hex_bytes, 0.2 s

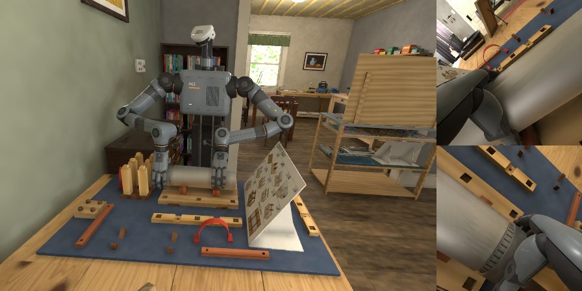R -231 509 939, 2 87 50, -8 50 -86, 96, tips 17 -21 118, 30 115 118, 6 115 121, -19 115 117. L 17 517 932, 1 100 0, 4 0 100, 96, tips 9 4 123, 30 -111 119, 6 -107 124, -18 -111 119. Base. Camera 1322, 2 34 94, 100 -5 0

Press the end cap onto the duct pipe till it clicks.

8008008008008008000008008008008008008008008008008008008008008008008008008002617EC8007FF80080C800800800800800800800800800800
